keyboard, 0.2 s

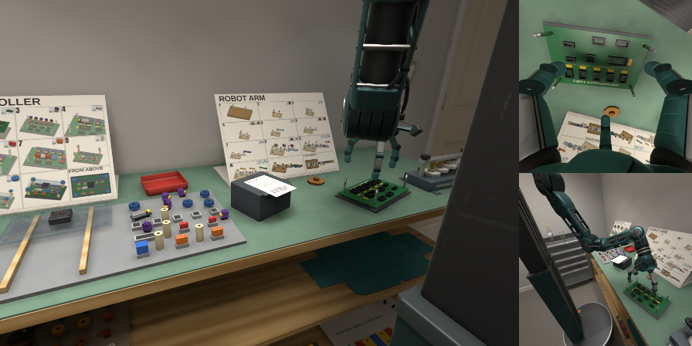R 330 267 774, -2 100 3, -95 -1 -30, 127, tips 0 -71 153, 62 36 153, -63 36 153. Base. Camera 365, 1 36 93, 100 -3 0

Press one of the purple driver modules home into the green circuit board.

> a55 f1 s3 q8 x17 thumb 0 3 0 index -7 -4 0 middle 7 -4 0
